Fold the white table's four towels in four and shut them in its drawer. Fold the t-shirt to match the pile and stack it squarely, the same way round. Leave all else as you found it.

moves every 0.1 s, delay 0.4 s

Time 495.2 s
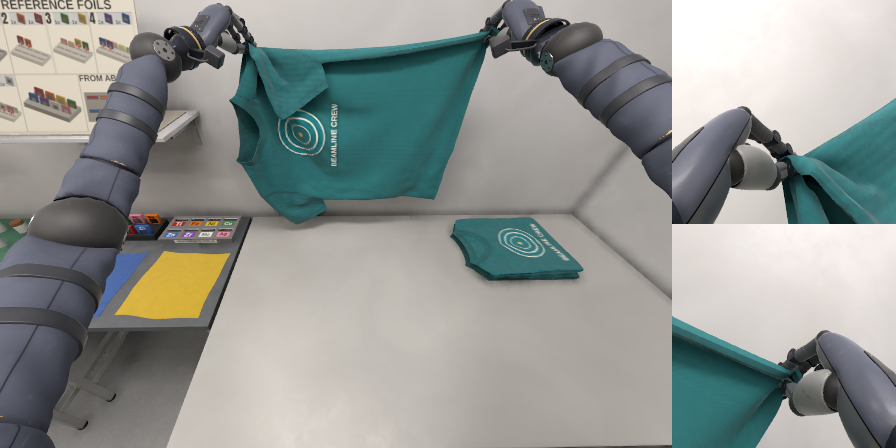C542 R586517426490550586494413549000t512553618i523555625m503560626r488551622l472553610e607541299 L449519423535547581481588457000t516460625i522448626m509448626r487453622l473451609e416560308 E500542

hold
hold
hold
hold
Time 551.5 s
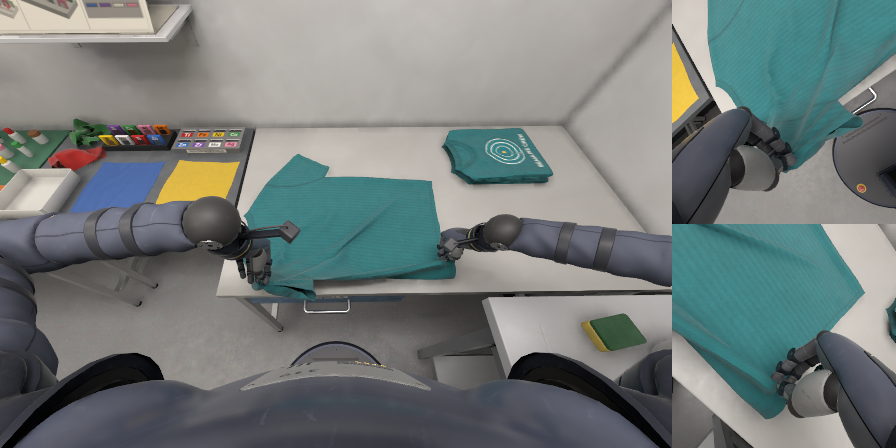C559 R581663319507595469479532592000t515551619i523557626m504558626r488550622l472552609e635566267 L463630292501587450502450414000t513447619i521451623m502444625r488450622l473449610e383578280 E500558

R503499488497503500500 L500497505
R501500494498502500500
R500500498
hold
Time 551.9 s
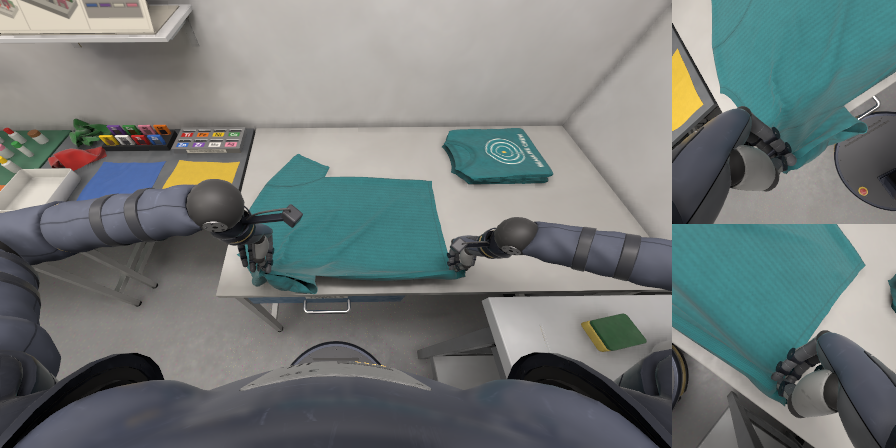C559 R585660310505592461488540591000t515551619i523557626m504558626r488550622l472552609e637564261 L464627297501587450502450414000t513447619i521451623m502444625r488450622l473449610e385577283 E500558

hold
hold
hold
hold
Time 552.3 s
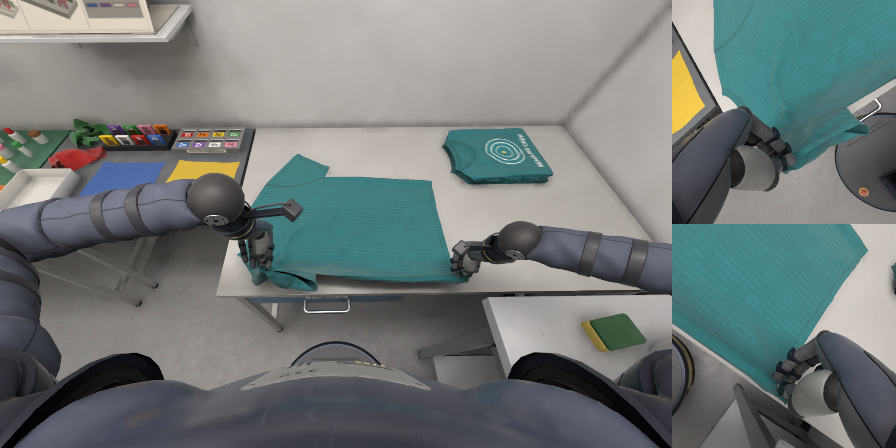C559 R585660307504591458492542590000t515551619i523557626m504558626r488550622l472552609e638563260 L464626299501587450502450414000t513447619i521451623m502445625r488450622l473449610e385576283 E500558

R500500505 L500500507
R500500510499500500500 L500500514
R500501516498500500500 L500499521
R500502519498500500500 L500500525
R499502520498500500500 L500500526
R500502519498500500500 L499500525
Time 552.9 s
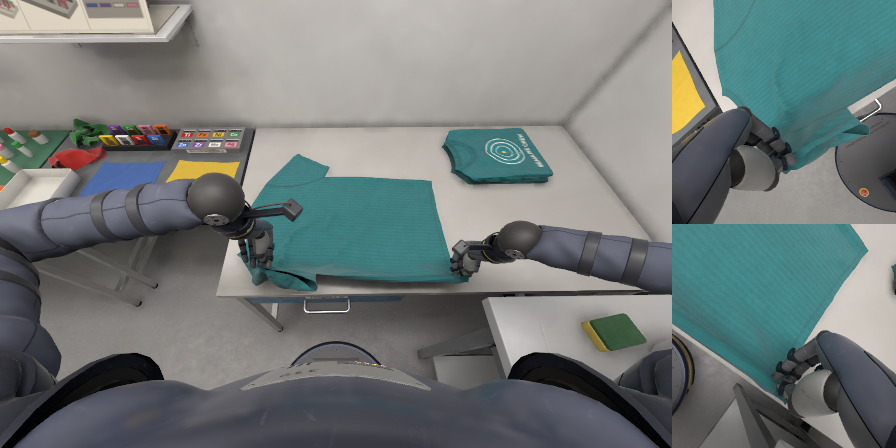C559 R585660308504591458492542590000t515551619i523557626m504558626r488550622l472552609e638564261 L464627300501587450502450413000t513447619i521451623m502445625r488450622l473449610e385576284 E500558

R500502517498500499500e493501517 L499500524
R500503515 L500501524
R500504515499500500500 L500504523
R500505513 L500507522
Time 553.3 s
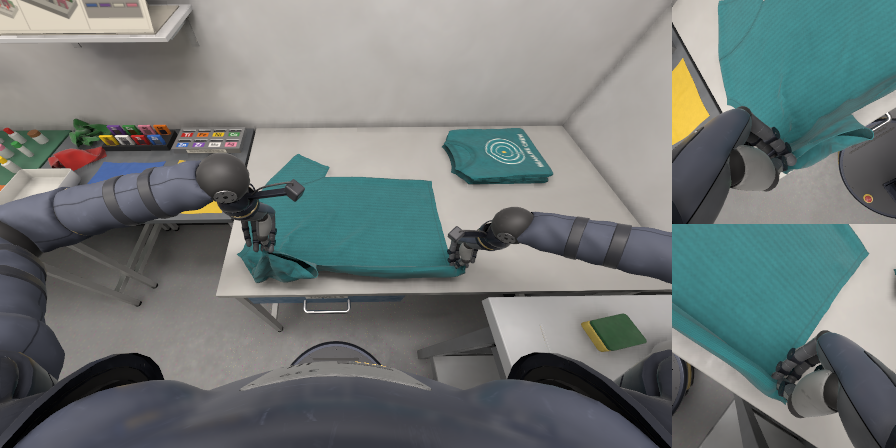C559 R585661316504589455492546589000t515551619i523557626m504558626r488550622l472552609e635566268 L464626311501586450502450414000t513447619i521451623m502445625r488450622l473449610e388576287 E500558

R500506513 L500511521
R500507513499500500500 L499514521e506502505
R499507512 L499517520e507503505
R499508511 L499519520e508505505
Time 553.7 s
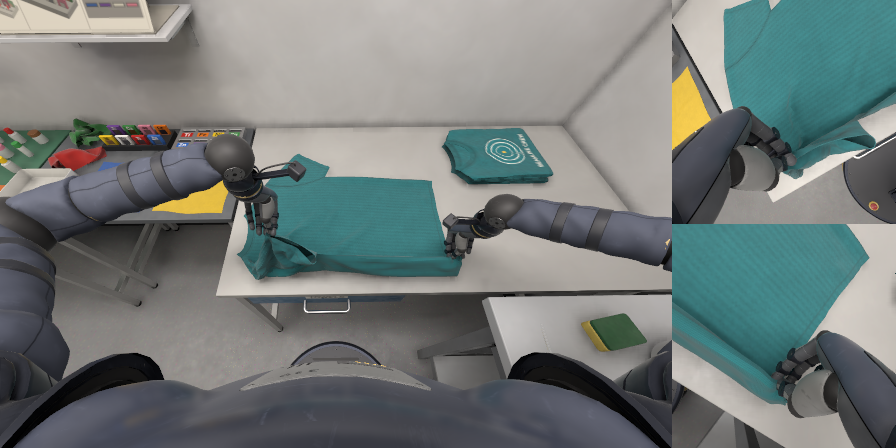C559 R585662322504588453492548588000t515551619i523557626m504558626r488550622l472552609e632566273 L464627320501586450502450414000t513447619i521451623m502445625r488450622l473449610e390576289 E500558

R500509510500500499500 L500522519
R500509510499500499500 L500522518
R500507507 L500518514
R500505505 L500513509
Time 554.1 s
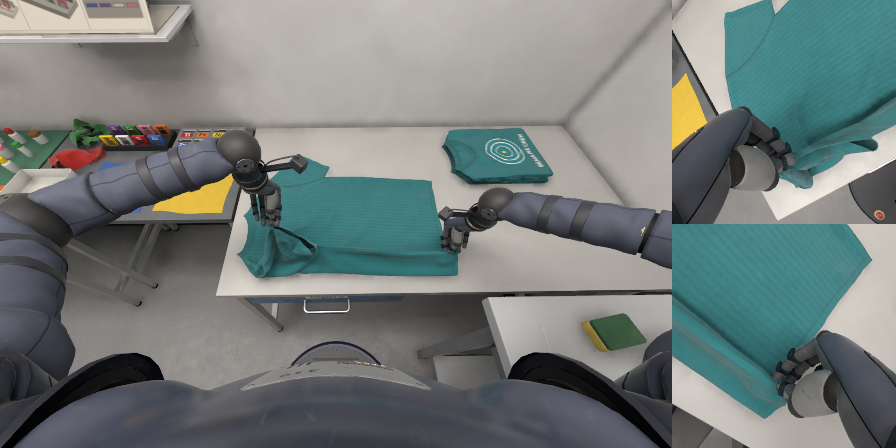C559 R585665328504587451492549587000t515551619i523557626m504558626r488550622l472552609e629569277 L463633330501586450502450414000t513447619i521451623m502444625r488450622l473449610e393577292 E500558

R500503502 L500506504
hold
hold
L500500499
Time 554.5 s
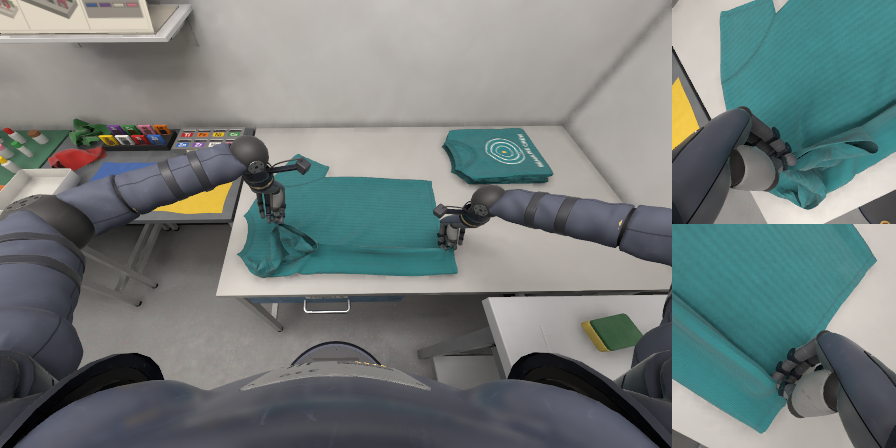C559 R585669332505587450492550586000t515551619i523557626m504558626r488550622l472552609e626571281 L463642337501586449502449414000t513447619i521451623m502444625r488450622l473449610e397581293 E500558

hold
hold
hold
hold
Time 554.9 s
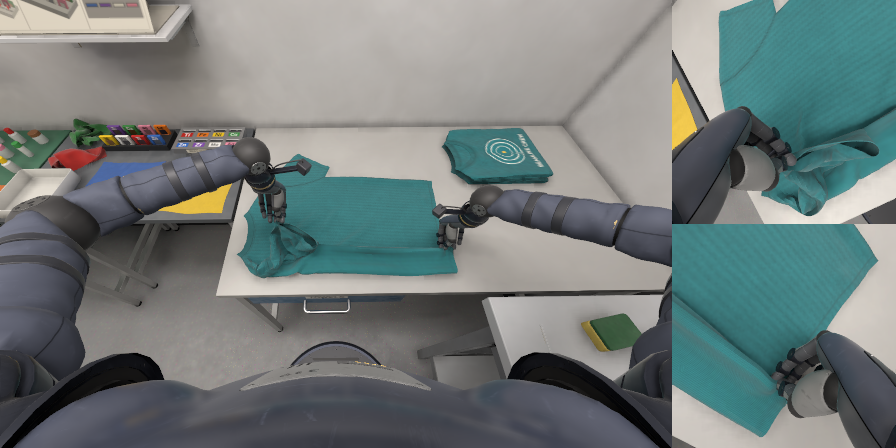C559 R585670332505587450492550586000t515551619i523557626m504558626r488550622l472552609e626571282 L463644339501586450502450414000t513447619i521451623m502444625r488450622l473449610e398581294 E500558

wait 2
L499503505
R500501501 L498506511
R500503502 L497510515
R500503502 L497513518
R500503502 L497515519
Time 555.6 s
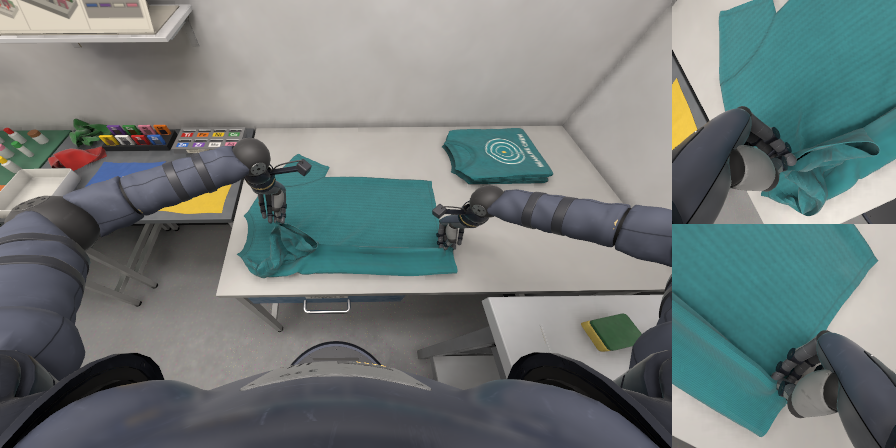C559 R585670332505587450492550586000t515551619i523557626m504558626r488550622l472552609e626571282 L463644338501587450502450413000t513447619i521451623m502444625r488450622l473449610e398581294 E500558

R500503502 L496516518
R500503502 L497516517
R500503502 L497517516
R500503502 L498517516
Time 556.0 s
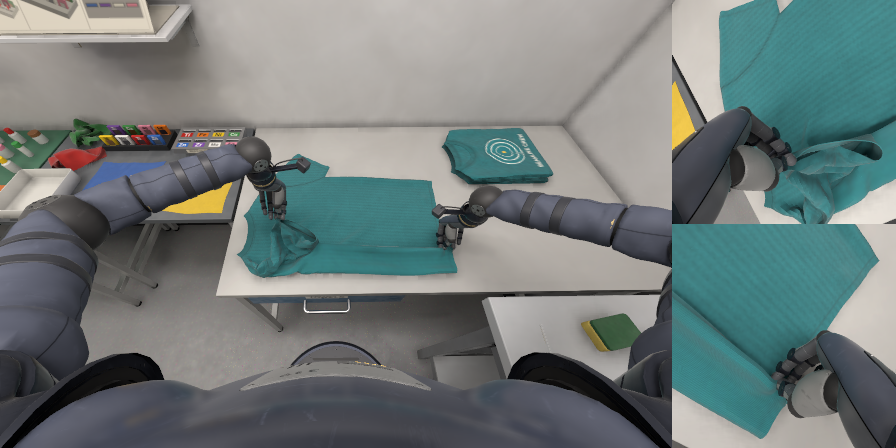C559 R585671333505587450492550586000t515551619i523557626m504558626r488550622l472552609e625572282 L462648345501586450502450414000t513447619i521451623m502444625r488450622l473449610e401583295 E500558

R500502502 L499518516
R500502502 L499519515
R500503502 L499518514
R500502502 L499514511
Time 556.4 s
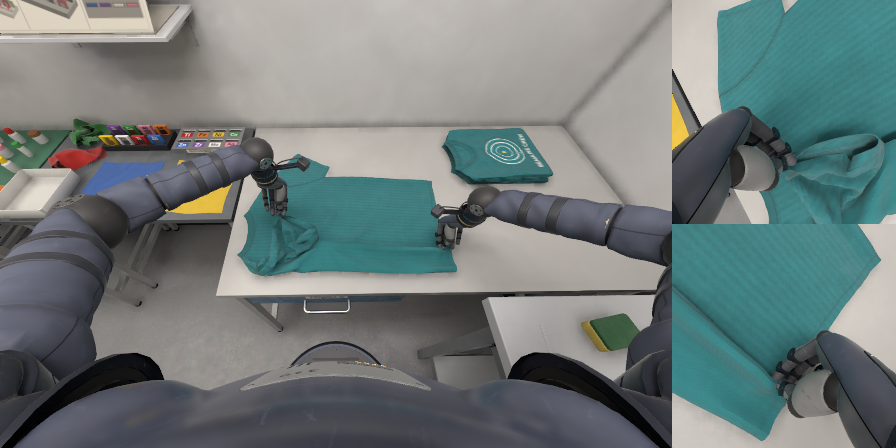C559 R585672334505587450492550586000t515551619i523557626m504558626r488550622l472552609e624573283 L460655352501586449502449414000t513447619i521451623m502444625r488450622l473449610e406585298 E500558

R500501501 L499510507
L499506503
hold
hold
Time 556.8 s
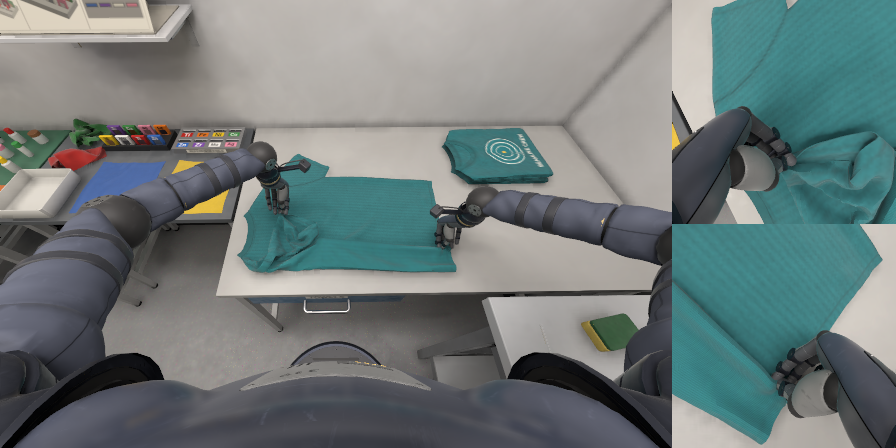C559 R585673335505587450492550586000t515551619i523557626m504558626r488550622l472552609e624574284 L460664359501586449502449414000t513447619i521451623m502444625r488450622l473449610e412588300 E500558

hold
hold
hold
R500500500
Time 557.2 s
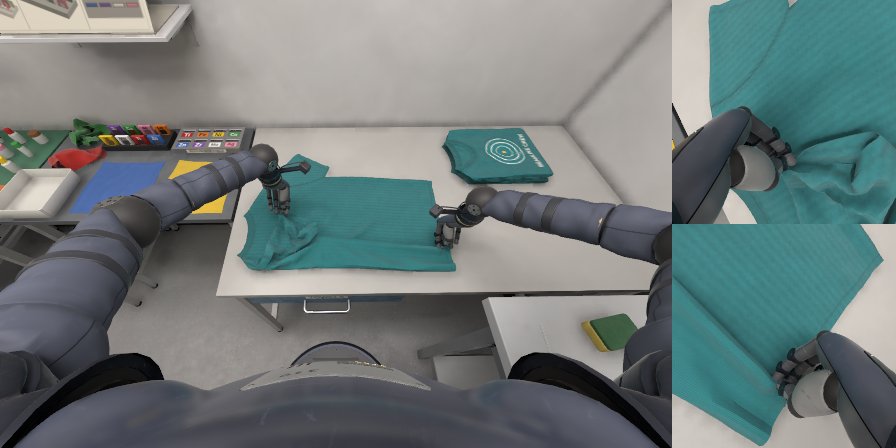C559 R585674335505587450492550586000t515551619i523557626m504558626r488550622l472552609e623574284 L460666361501586450502450414000t513447619i521451623m502444625r488450622l473449610e415589301 E500558

R500500499 L500502498
R500501497 L500507495
R500501495 L500512492e498502498
R500501494 L500513492
R500501495 L500509494
hold
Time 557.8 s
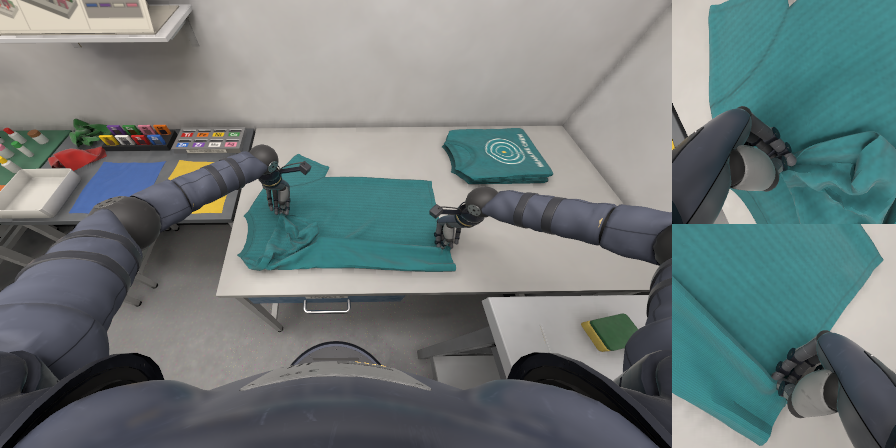C559 R585674335505587451492550586000t515551619i523557626m504558626r488550622l472552609e623574284 L460667360501587450502450413000t513447619i521451623m502444625r488450622l473449610e415590300 E500558

hold
hold
hold
R500497502t505524486i496478490m500488494r500501500l500501500 L500498501t507478486i499514493m503511495r500499500l499499500
